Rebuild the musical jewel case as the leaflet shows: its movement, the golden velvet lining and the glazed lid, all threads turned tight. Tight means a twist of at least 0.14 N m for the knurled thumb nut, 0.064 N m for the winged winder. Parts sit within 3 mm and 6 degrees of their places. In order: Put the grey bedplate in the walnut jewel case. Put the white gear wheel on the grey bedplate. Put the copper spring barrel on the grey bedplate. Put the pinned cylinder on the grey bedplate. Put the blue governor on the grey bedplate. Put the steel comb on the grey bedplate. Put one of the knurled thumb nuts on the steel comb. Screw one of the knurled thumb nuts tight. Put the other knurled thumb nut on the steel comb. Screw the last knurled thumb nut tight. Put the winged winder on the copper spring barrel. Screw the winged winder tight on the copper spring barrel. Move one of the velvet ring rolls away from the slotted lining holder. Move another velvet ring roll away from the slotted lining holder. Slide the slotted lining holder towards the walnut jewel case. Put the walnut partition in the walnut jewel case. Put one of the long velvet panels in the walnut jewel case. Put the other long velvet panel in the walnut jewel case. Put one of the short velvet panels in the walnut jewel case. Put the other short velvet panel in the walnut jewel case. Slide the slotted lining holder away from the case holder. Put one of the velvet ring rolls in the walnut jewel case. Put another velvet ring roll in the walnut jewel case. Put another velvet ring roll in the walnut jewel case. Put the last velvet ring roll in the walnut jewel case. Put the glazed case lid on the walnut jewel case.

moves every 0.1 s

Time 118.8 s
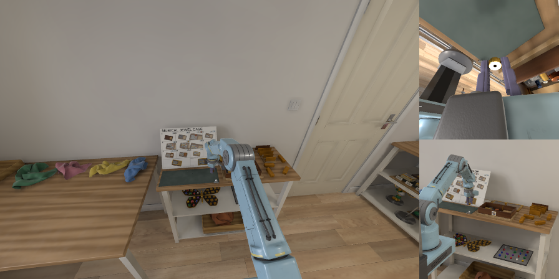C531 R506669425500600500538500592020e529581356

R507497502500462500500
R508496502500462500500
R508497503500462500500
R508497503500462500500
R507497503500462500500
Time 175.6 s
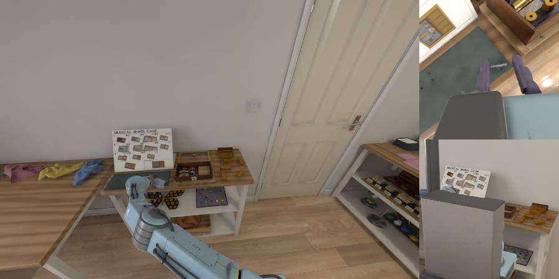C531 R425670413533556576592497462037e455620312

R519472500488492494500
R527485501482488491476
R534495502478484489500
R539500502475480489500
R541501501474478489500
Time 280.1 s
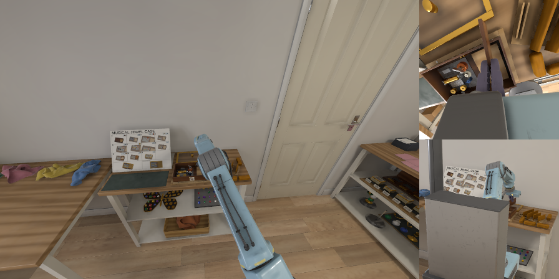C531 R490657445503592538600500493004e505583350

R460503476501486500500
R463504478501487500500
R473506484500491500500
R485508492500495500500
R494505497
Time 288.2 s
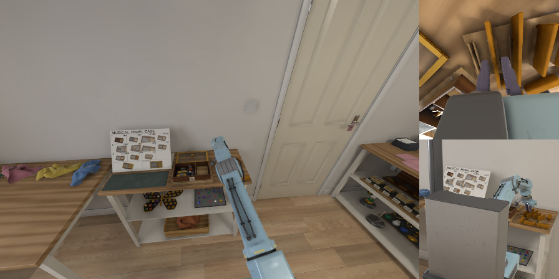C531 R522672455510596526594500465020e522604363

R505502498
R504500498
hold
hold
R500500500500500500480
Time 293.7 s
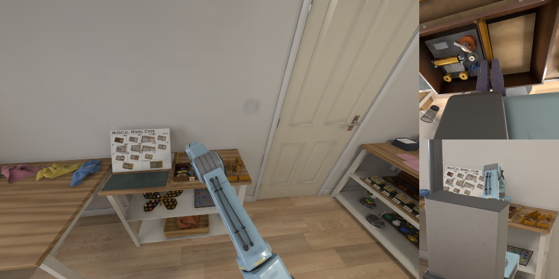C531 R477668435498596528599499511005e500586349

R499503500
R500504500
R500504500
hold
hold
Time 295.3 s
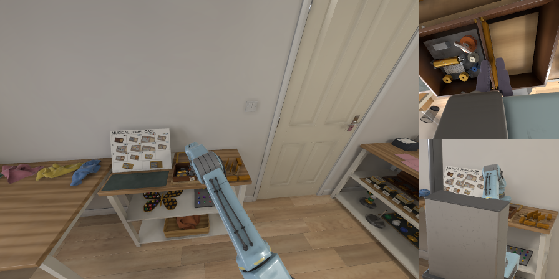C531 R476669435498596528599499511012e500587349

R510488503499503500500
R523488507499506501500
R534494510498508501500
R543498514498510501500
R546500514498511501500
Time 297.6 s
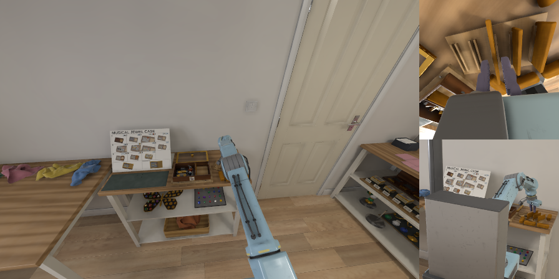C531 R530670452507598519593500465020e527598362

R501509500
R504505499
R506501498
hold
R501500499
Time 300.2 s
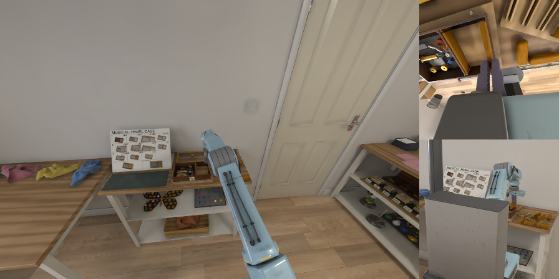C531 R499656438499599513600500510005e514584354

R496508498500498500500
hold
hold
hold
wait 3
R500501501
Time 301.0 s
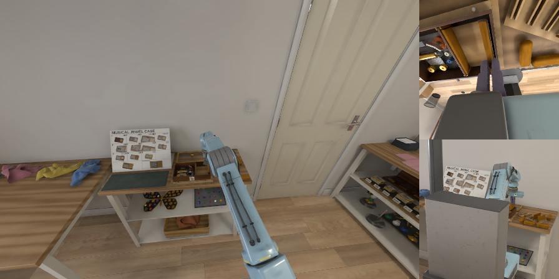C531 R498658437498599513599500512005e513584354

R500502501499501499500
R500504501
R499505501
R500505500
R500505500
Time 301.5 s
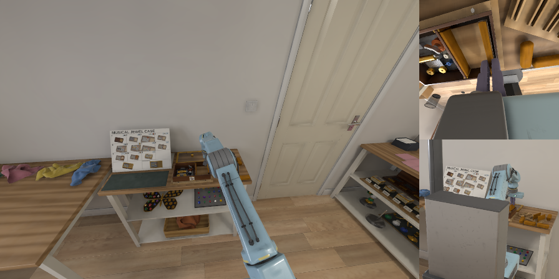C531 R497660438499599512599499511005e513586354

R500505500
R500506500
R500506500
R500506500
R500506500
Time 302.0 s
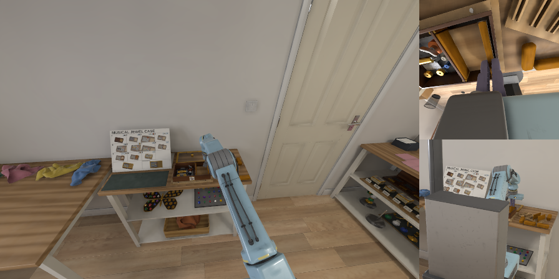C531 R497663438499599512599499511005e513588355

R500505500
R500505500
R500505500
R501505500
R502504500
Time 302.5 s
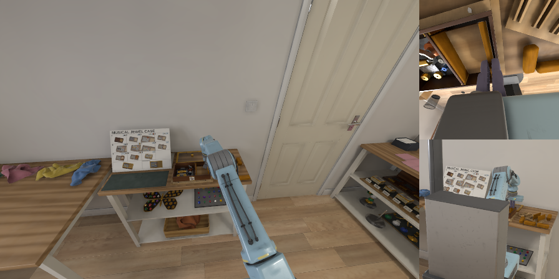C531 R498666438499599512599499511005e513589355

R503503500
R504502500
R504501500
R502501501
R501502501
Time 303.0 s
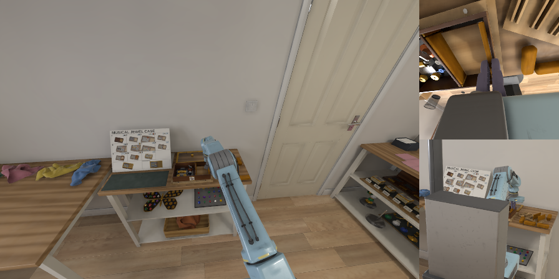C531 R499667438499599512599500510005e514589356

R501504500
R501506500
R501506500
hold
hold
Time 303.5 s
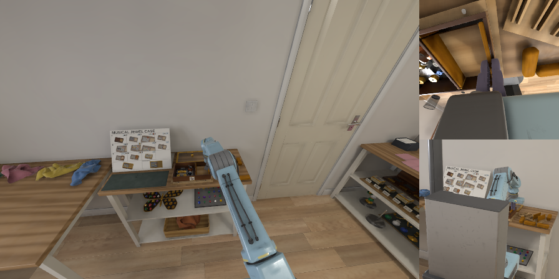C531 R499669438499599512599500511005e513590356

R500501500
R500501500500500500510
R500501500500500500506
hold
hold
hold
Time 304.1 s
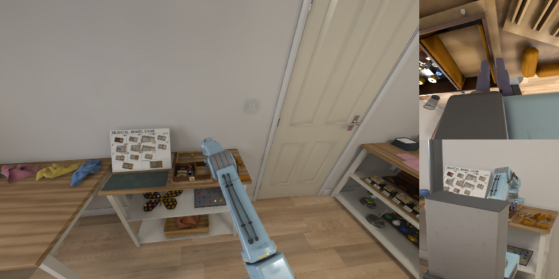C531 R499669438499599512599500511012e513590356

R499500500
R498500500
hold
hold
hold
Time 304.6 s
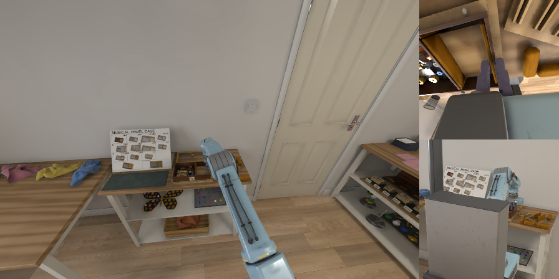C531 R499669438499599512599500511012e513590356

hold
hold
R502492500500501500508
R507485501500503500500
R519486504499506500500
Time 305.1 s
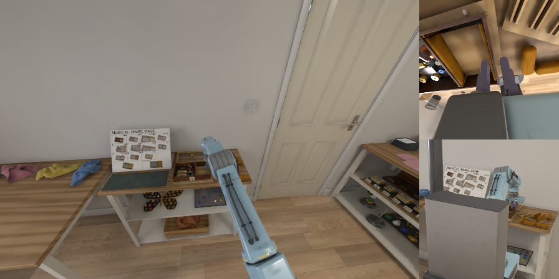C531 R500666438499599512600500509020e514588356

R530492508498510500500
R539498510498513501500
R544502510499514501500
R546505510499514500500
R545506511499514500500
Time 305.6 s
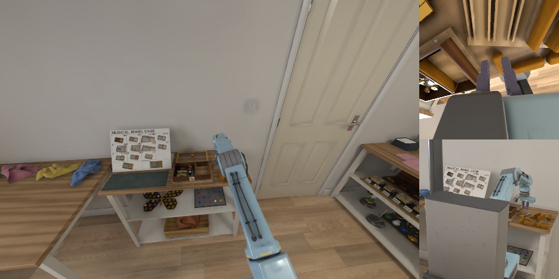C531 R520665443501600509599500486020e524591360

R543505511499514500500
R540505509498513500500
R530503507499510500500
R521502505500507500500
R510501503500504500500
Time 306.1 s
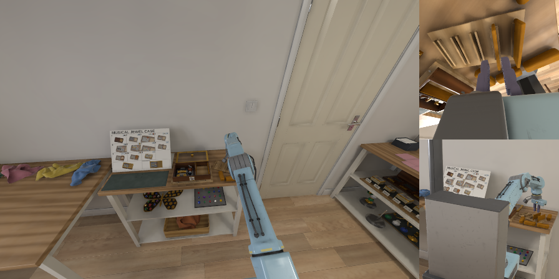C531 R538667447503600507594500466020e535600364

hold
R500500500
hold
hold
R499500500
hold
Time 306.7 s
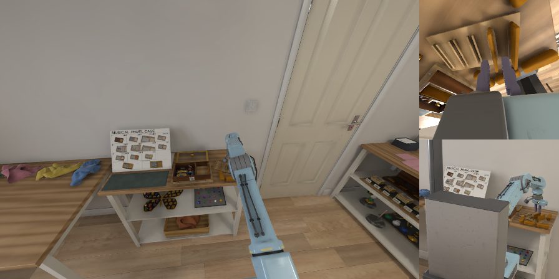C531 R540667448503600507593500464020e535600364

hold
hold
R500505501500499500500
R499510502500498500500
R500513502
R500510500
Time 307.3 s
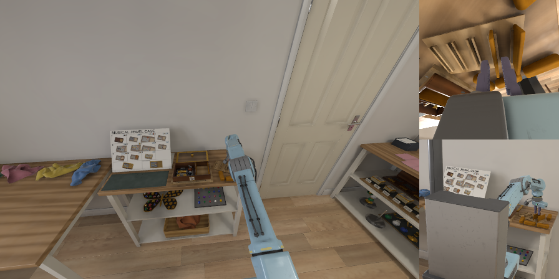C531 R540671448503600506594500466020e536603365

R503506499
R505501498
R505500498
hold
hold
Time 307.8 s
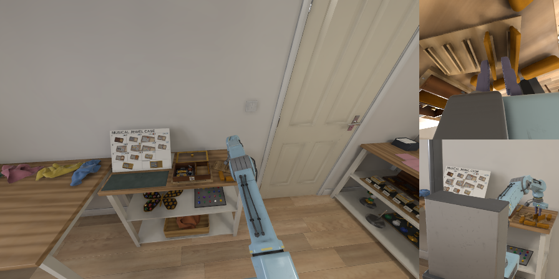C531 R541672448502600507594500466020e536602364

R500500500500500500480
hold
hold
hold
hold
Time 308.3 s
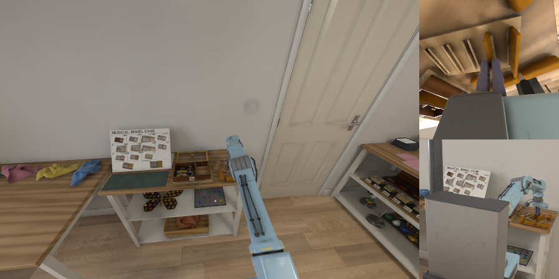C531 R541672448503600507594500466005e536602365

hold
hold
hold
R499487500500501500500
R498475501500504501500
R493471502502511501500
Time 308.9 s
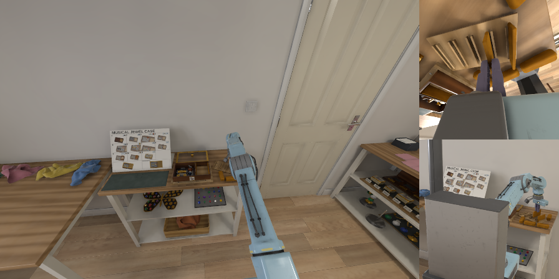C531 R541667448502600507593500464005e536600364

R488478504503519501500
R481486504504528502500
R478492505505534503500
R476494506506537504500
R477494506507537505500
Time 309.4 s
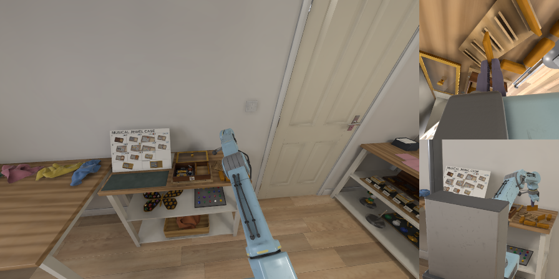C531 R530659450504599515556510418005e528597362

R478494505506536506500
R480494505506533506500
R485497504504525504500
R490498502503516503500
R495499501502508502500
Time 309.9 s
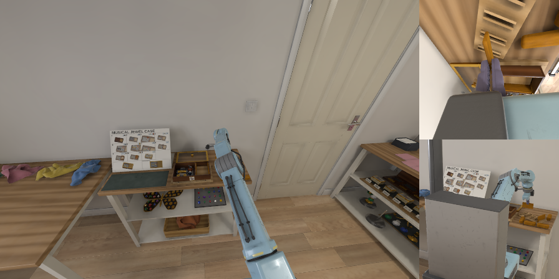C531 R521657452504598521512520403005e521596360

R499499500501503501500
R501500500
hold
B500501500
R500500500 B500509500
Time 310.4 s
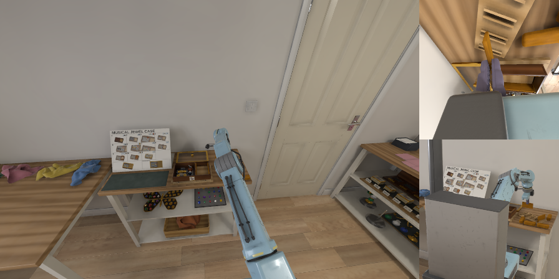C531 R521657452504598521511521403005e521596360

B500522500
B500537500
B500549501
B500553501
B500552500
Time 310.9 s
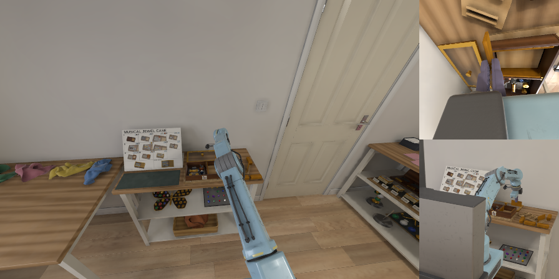C531 R521656452504598521511521403005e524596361

B500543500
B500531500
B500515500
hold
hold
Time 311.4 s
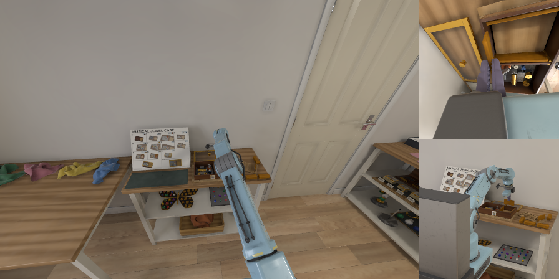C531 R521656452504598521511521403005e521596360

hold
hold
hold
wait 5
R501501500
R501502499501501499500
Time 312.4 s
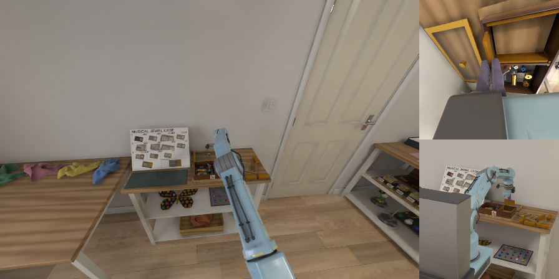C531 R521657452504598521511521403005e521596360

R501503499
R500503500
R500505500
R500506500
R500505500
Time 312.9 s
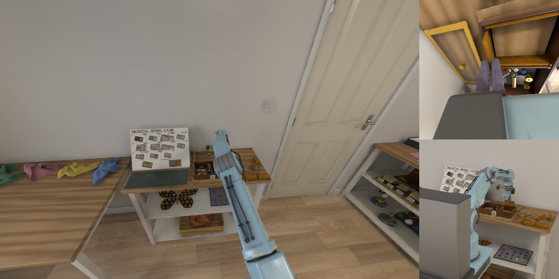C531 R522659452505597522510522403005e520595360

R500505500
R500505500
R500505500
R500505500
R500505500
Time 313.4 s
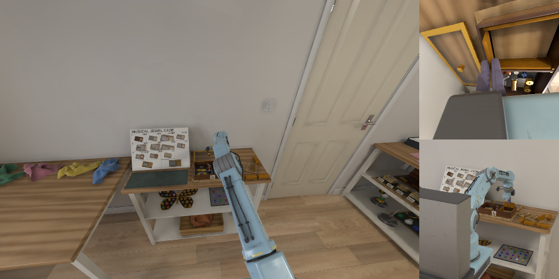C531 R522662452505597522510522403005e520597360

R500505500
R500505500
R500505500
R500505500
R500505500
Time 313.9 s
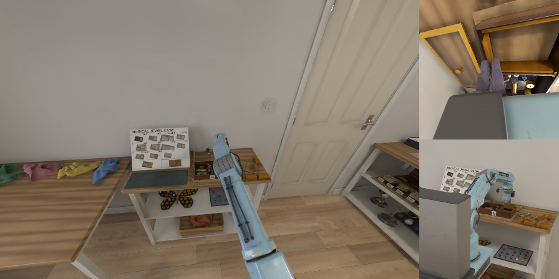C531 R522664452505597522510522403005e520598360

R500505500
R500506500
R500505500
R500504501
R500503502
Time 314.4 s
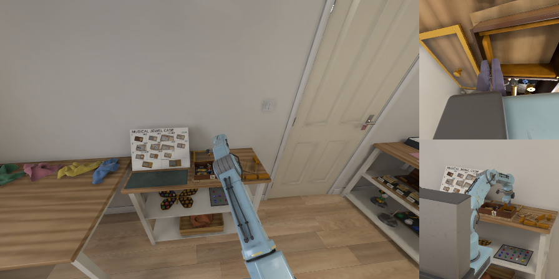C531 R522667452505597522510522403005e520599361

R500503503
R500501504
R500502504
hold
R500502501
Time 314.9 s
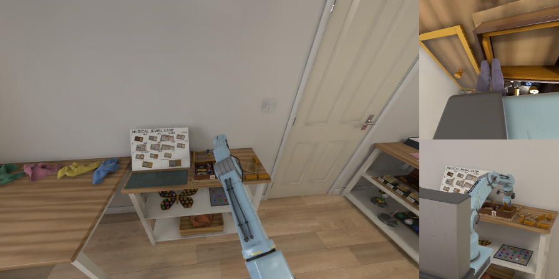C531 R522668454505597522510521403005e521603362

R499503500
R499504500
hold
hold
R500500500500500500510
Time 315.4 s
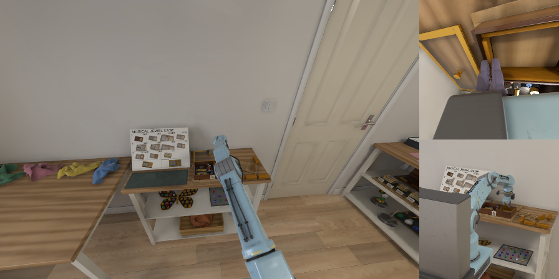C531 R521669454505597522510522403005e521603362

R500500500500500500506
hold
hold
hold
R500500501
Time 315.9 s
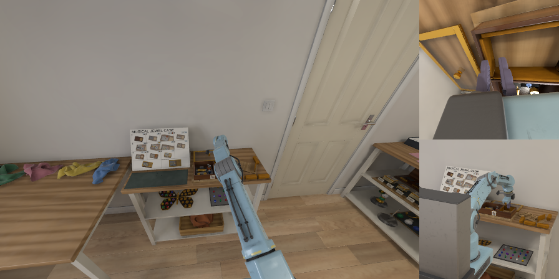C531 R521669454505597522510522403016e521603362

R500499502
hold
hold
hold
R503493500500498499508
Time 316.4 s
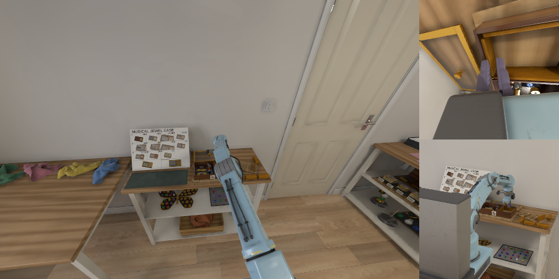C531 R522669454505597522511522403012e521604362

R509486499500495499500
R523486497499489498500
R536492496497482496500
R548498496496476495500
R555501495496472494500
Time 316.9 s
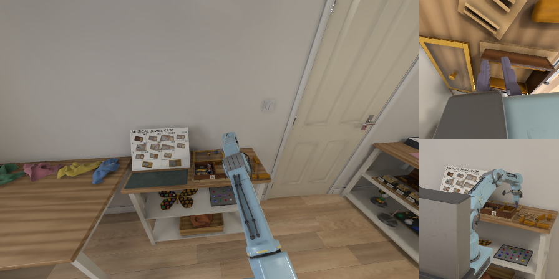C531 R539664453505598520541516410020e529598363

R559503494496471494500
R559502494496470494500
R558502494496470495500
R557502494496471495500
R553503494496473495500
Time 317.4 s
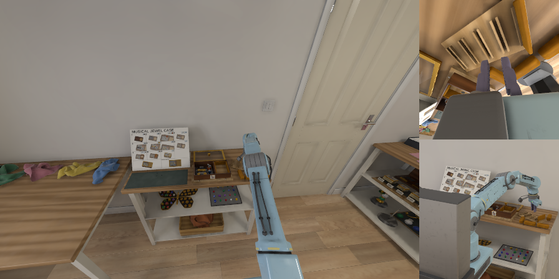C531 R568665450505599515581505441020e550597364

R545503495497477496500
R533504497498483498500
R521504498499490499500
R509502499500495499500
hold
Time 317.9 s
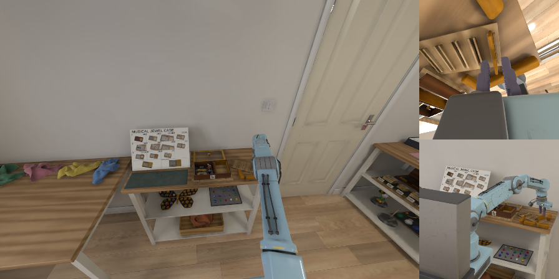C531 R584667448505599513594500466020e561601364

hold
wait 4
R499506501
R499511501499500500500
R499513501
R500510500
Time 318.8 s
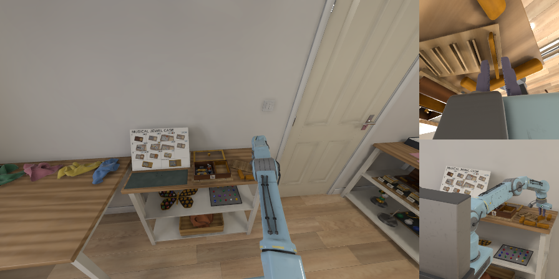C531 R583671448505599513594500465020e561605364

R503505499
R505502498
R504500498
R502500499
hold
